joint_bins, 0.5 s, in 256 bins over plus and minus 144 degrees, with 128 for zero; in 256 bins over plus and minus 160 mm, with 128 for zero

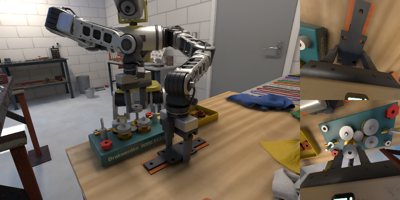R joints 103 8 -112 82 -74 72 38, 459 7 116, 0 1 -100, 51 -86 0, 43. L joints 74 14 -84 48 77 -81 -25, 578 128 13, 0 0 -100, 86 51 0, 68. Torso joints 395. Base. Camera 1008 39 327, -95 3 -32, 5 100 -5

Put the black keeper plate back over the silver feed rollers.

128 128 128 128 128 128 128 77 130 131 127 132 130 127 130 128 129 128 128 128
